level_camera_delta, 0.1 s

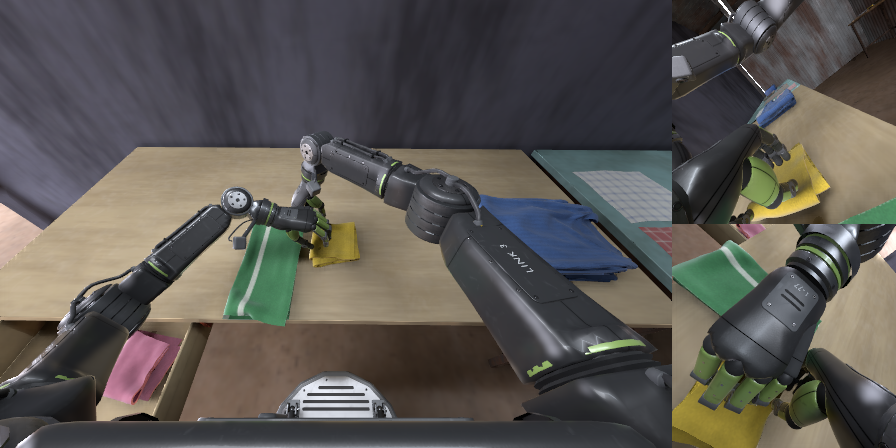R -54 489 447, 42 91 0, -91 42 0, 19, tips 15 32 124, 21 67 125, 4 66 125, -12 62 122, -28 64 109. L -49 489 357, 42 91 0, -91 42 0, 27, tips 15 -25 124, 21 -68 126, 4 -68 125, -13 -69 122, -28 -71 110. Base. Head 0 49. Camera 1357, 0 75 66, 100 0 0

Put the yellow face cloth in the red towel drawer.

R495477499500500505503t500497500i500500500m500501500r500502500l500503500 L486475500500500504501t500501500i500499499m500499500r500500500l500500500 B500500500
